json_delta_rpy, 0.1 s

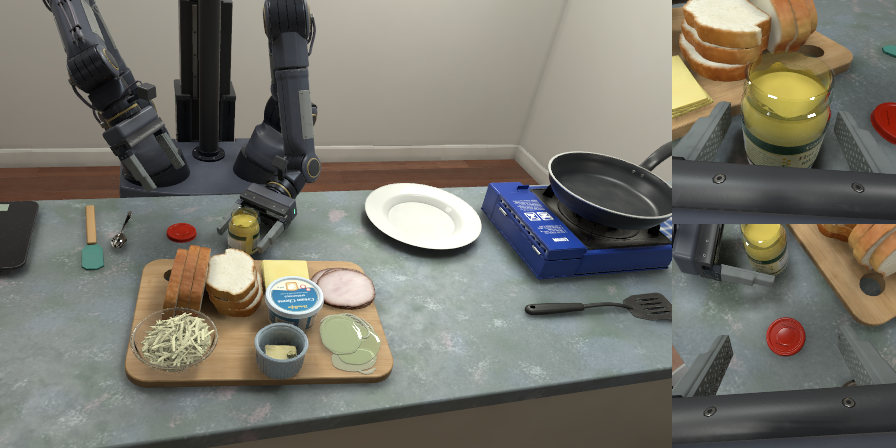R 422 -128 136, 34 51 -79, 83 -56 0, 90. L 501 18 31, 68 -66 -31, -70 -72 0, 88. Camera 1464 -140 744, -78 28 -56, 26 96 13

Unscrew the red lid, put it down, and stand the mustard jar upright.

{"left": {"position": {"x": -4.0, "y": 3.1, "z": 2.1}}}
